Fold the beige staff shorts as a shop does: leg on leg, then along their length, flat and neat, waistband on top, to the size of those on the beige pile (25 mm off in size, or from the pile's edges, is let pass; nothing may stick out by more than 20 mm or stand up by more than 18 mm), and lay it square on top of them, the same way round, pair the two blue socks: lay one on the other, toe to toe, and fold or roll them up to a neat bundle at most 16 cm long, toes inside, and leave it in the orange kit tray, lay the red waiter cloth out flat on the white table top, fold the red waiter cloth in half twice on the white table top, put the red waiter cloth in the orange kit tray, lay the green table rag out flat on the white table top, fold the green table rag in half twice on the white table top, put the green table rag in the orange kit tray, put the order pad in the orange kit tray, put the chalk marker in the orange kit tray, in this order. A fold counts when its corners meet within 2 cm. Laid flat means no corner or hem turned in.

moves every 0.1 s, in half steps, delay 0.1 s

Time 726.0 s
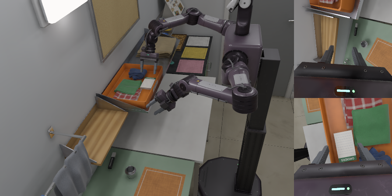C537 R483719611483591462408499540079e563654670 L484725522425565514564576488050e581663452

R537480542492514505500
R541484544492514505500
R544484544492516505500e552508556
R545486545492516505500e556510554
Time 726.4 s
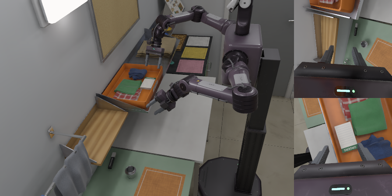C537 R491714620475588460414499551079e574656685 L484725522425565514564576488050e581662452

R547486546492514505500e560514551
R549490547492514505500e563512546
R549490547492516505500e565516543
R549492547492516505500e567520539
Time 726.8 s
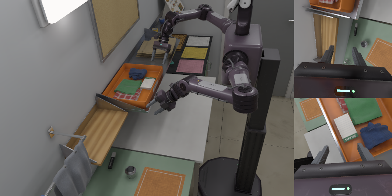C537 R500712630467585459421498561079e588659697 L484725522425565514564576488050e581663452

R550496545493514503500e568520535
R548496544492514505500e573520531
R549498542491514506500e577518524
R550500541493514507500
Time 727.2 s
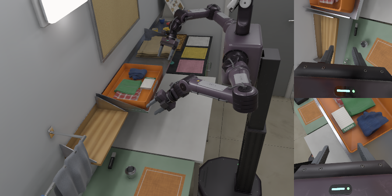C537 R510711640459581459428499570079e604663705 L484725522425565514564576488050e581662452

R550500538495516509500
R550500538495516509500
R550502538493514507500
R552504537493514507500
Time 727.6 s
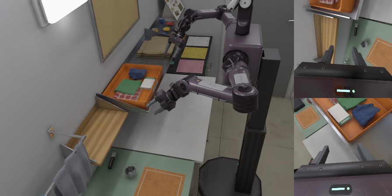C537 R521711648449576460437498578079e624667708 L484725522425565514564576488050e581663452

R551504536492516509500
R548504532493514507500
R546504528496512507500
R537504523496510507500
